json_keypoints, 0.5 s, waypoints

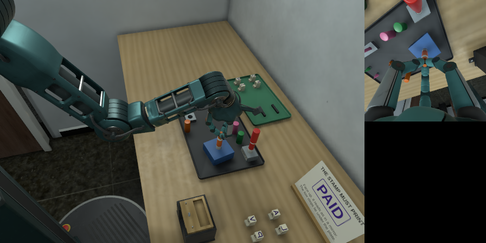R 494 -239 123, 0 -1 -100, -100 -6 0, 4, tips 0 -11 152, 8 5 152, -9 5 152. Base. Camera 52 -531 757, 45 49 -75, 73 -69 -1
{"arm": {"points": [494.8, -237.9, 243.3, 506.4, -237.9, 123.3, 482.2, -239.3, 123.4], "thumb": [0.0, -11.2, 151.8], "index": [8.4, 4.9, 152.2], "middle": [-9.0, 5.2, 152.1]}, "base": [0.0, 0.0, 0.000]}

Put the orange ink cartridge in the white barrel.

{"arm": {"points": [494.6, -237.8, 237.3, 504.3, -238.1, 117.2, 484.4, -239.3, 117.3], "thumb": [0.0, -8.2, 150.3], "index": [4.4, 2.8, 150.2], "middle": [-5.4, 3.2, 150.0]}, "base": [-0.2, 0.0, 0.000]}
